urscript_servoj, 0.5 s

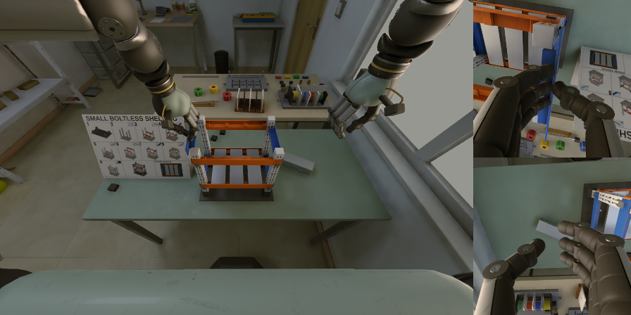R joints 152 43 -136 111 -79 39 52, 468 -299 1121, -1 0 -100, -3 100 0, 17, tips 0 -18 145, 23 16 146, 0 16 147, -23 16 147. L joints 133 38 -116 114 -68 28 80, 503 150 1075, 10 -14 -99, -5 99 -14, 0, tips 0 8 144, 23 -5 146, 0 -5 147, -23 -7 146. Torso joints 698. Base. Head 0 52. Camera 130 0 1418, 62 0 -79, 0 -100 0
servoj([2.6521, 0.7567, -2.3684, 1.9407, -1.3761, 0.6829, 0.9120]) # right
rq_move(221) # right
set_thumb([0.000, -0.018, 0.145]) # right
set_index([0.023, 0.016, 0.146]) # right
set_middle([0.000, 0.016, 0.147]) # right
set_ring([-0.023, 0.016, 0.147]) # right
servoj([2.3221, 0.6564, -2.0270, 1.9836, -1.1891, 0.4830, 1.3971]) # left
rq_move(255) # left
set_thumb([0.000, 0.008, 0.144]) # left
set_index([0.023, -0.005, 0.146]) # left
set_middle([0.000, -0.005, 0.147]) # left
set_ring([-0.023, -0.007, 0.146]) # left
set_torso([0.698])
set_base([0.000, 0.000, 0.0000])
set_head([-0.0013, 0.9014])

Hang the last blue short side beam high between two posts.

set_thumb([0.000, -0.019, 0.145]) # right
set_index([0.023, 0.017, 0.146]) # right
servoj([2.2764, 0.6101, -2.0382, 1.9101, -1.1970, 0.5445, 1.3683]) # left
set_thumb([0.000, -0.021, 0.126]) # left
set_index([0.023, 0.013, 0.137]) # left
set_middle([0.000, 0.019, 0.133]) # left
set_ring([-0.023, 0.013, 0.135]) # left
set_base([0.000, 0.000, -0.0001])
